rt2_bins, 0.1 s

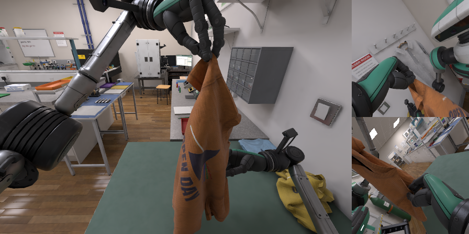R 389 -136 1107, -68 72 -11, 73 69 0, 0, tips 16 48 121, 22 61 126, 4 56 124, -12 53 122, -28 55 109. L 371 -51 1413, -41 -45 -79, 53 58 -61, 0, tips 13 -44 123, 21 -49 125, 3 -53 126, -13 -47 122, -27 -49 110. Base. Head 0 24. Camera 113 0 1422, 89 0 -45, 0 -100 0

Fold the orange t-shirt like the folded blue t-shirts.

0 132 126 132 124 119 125 255 128 128 128 128 128 128 128 128 128 128 128 128 128 128 128 131 133 128 128 128 137 255 128 128 128 128 128 128 128 128 128 128 128 128 128 128 128 128 128 128 128 128
